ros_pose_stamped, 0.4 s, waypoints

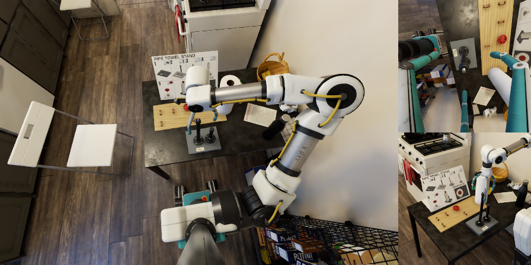R 447 -63 332, 1 0 -100, 79 -62 1, 143, tips 0 -78 200, 68 40 200, -67 39 200. Camera 88 -14 1074, 37 -5 -93, -15 -99 0
pose: {position: {x: 0.4474, y: -0.0634, z: 0.3323}, orientation: {x: 0.899, y: 0.438, z: 0.006, w: 0.003}}
gripper: {position: 0.1434}
thumb: {thumb_x: 0.0000, thumb_y: -0.0781, thumb_z: 0.1996}
index: {index_x: 0.0678, index_y: 0.0395, index_z: 0.1996}
middle: {middle_x: -0.0673, middle_y: 0.0389, middle_z: 0.1998}

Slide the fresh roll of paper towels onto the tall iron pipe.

pose: {position: {x: 0.4600, y: -0.0766, z: 0.3708}, orientation: {x: 0.749, y: 0.661, z: 0.030, w: 0.036}}
thumb: {thumb_x: 0.0000, thumb_y: -0.0783, thumb_z: 0.1995}
index: {index_x: 0.0674, index_y: 0.0397, index_z: 0.1994}
middle: {middle_x: -0.0676, middle_y: 0.0392, middle_z: 0.1997}
